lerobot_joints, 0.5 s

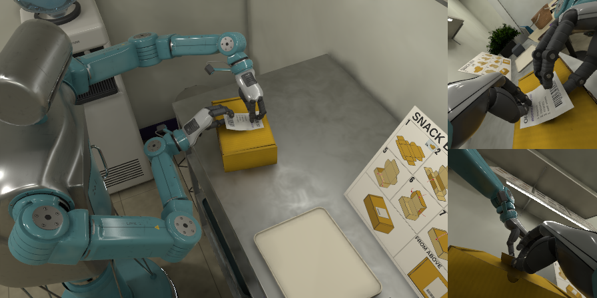R joints 64 -1 -91 96 133 84 -78, 530 144 958, 84 34 -43, 48 -10 87, 20, tips 16 29 124, 21 64 125, 4 64 126. L joints 87 36 -67 72 106 -66 -46, 614 140 938, 4 -14 -99, -27 95 -15, 0, tips 13 -43 120, 24 -49 125, 3 -49 124. Torso joints 229. Base. Camera 392 -746 1788, 9 68 -73, 97 -22 -8
{"right_j1.pos": 64.3, "right_j2.pos": -1.2, "right_j3.pos": -90.9, "right_j4.pos": 96.3, "right_j5.pos": 133.0, "right_j6.pos": 83.6, "right_j7.pos": -77.8, "right_grip.pos": 20, "right_thumb_x.pos": 15.6, "right_thumb_y.pos": 29.5, "right_thumb_z.pos": 124.5, "right_index_x.pos": 21.4, "right_index_y.pos": 64.0, "right_index_z.pos": 125.4, "right_middle_x.pos": 4.0, "right_middle_y.pos": 64.1, "right_middle_z.pos": 125.6, "left_j1.pos": 87.4, "left_j2.pos": 35.7, "left_j3.pos": -67.1, "left_j4.pos": 71.8, "left_j5.pos": 105.7, "left_j6.pos": -66.3, "left_j7.pos": -46.0, "left_grip.pos": 0, "left_thumb_x.pos": 13.0, "left_thumb_y.pos": -42.7, "left_thumb_z.pos": 120.3, "left_index_x.pos": 23.8, "left_index_y.pos": -49.2, "left_index_z.pos": 125.4, "left_middle_x.pos": 2.8, "left_middle_y.pos": -49.1, "left_middle_z.pos": 123.9, "t1.pos": 228.9, "forward.pos": 0.0, "left.pos": 0.0, "turn_left.pos": 0.0}

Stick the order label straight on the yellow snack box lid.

{"right_j1.pos": 64.4, "right_j2.pos": -1.3, "right_j3.pos": -90.8, "right_j4.pos": 95.8, "right_j5.pos": 133.1, "right_j6.pos": 83.2, "right_j7.pos": -77.6, "right_grip.pos": 20, "right_thumb_x.pos": 15.5, "right_thumb_y.pos": 29.9, "right_thumb_z.pos": 124.4, "right_index_x.pos": 21.3, "right_index_y.pos": 64.3, "right_index_z.pos": 125.8, "right_middle_x.pos": 4.0, "right_middle_y.pos": 63.7, "right_middle_z.pos": 125.8, "left_j1.pos": 87.0, "left_j2.pos": 35.5, "left_j3.pos": -67.4, "left_j4.pos": 71.2, "left_j5.pos": 105.6, "left_j6.pos": -66.3, "left_j7.pos": -46.4, "left_grip.pos": 0, "left_thumb_x.pos": 12.1, "left_thumb_y.pos": -40.7, "left_thumb_z.pos": 121.0, "left_index_x.pos": 22.9, "left_index_y.pos": -49.0, "left_index_z.pos": 125.4, "left_middle_x.pos": 2.5, "left_middle_y.pos": -51.3, "left_middle_z.pos": 125.9, "t1.pos": 228.6, "forward.pos": 0.1, "left.pos": 0.1, "turn_left.pos": 0.0}
